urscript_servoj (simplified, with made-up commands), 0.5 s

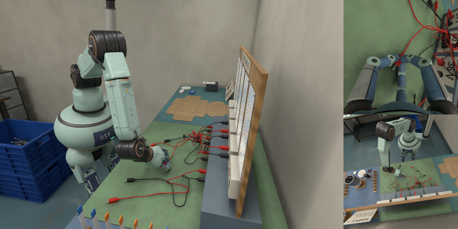R joints 19 53 103 -119 -57 79, 432 22 17, 1 74 -67, 87 32 37, 7, tips 0 -12 145, 6 4 143, -11 9 146. Torso joints 283. Base. Camera 860 -543 556, -52 75 -40, 82 57 -1
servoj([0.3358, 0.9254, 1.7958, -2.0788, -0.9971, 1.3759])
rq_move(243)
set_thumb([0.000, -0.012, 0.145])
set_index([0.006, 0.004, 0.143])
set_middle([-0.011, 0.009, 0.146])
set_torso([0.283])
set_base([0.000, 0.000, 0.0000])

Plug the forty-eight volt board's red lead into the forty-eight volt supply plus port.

servoj([0.3456, 0.8830, 1.8138, -2.0973, -1.0099, 1.3962])
rq_move(255)
set_thumb([0.000, -0.007, 0.143])
set_index([0.004, 0.004, 0.142])
set_middle([-0.003, -0.001, 0.141])
